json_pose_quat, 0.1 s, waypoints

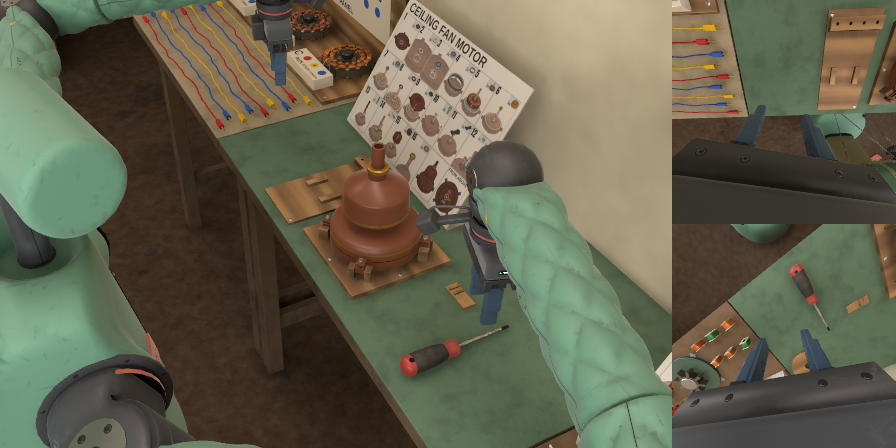R 574 -194 199, 0 0 -100, 36 93 0, 46. L 588 504 198, -1 0 -100, -28 -96 0, 50. Camera 59 -757 963, 35 68 -65, 89 -46 -1
{"right": {"position": [0.574, -0.194, 0.199], "rotation": [0.002, -0.184, -0.983, 0.001], "gripper": 0.046}, "left": {"position": [0.588, 0.504, 0.198], "rotation": [0.000, 0.990, -0.141, -0.004], "gripper": 0.050}}

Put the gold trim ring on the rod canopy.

{"done": true}
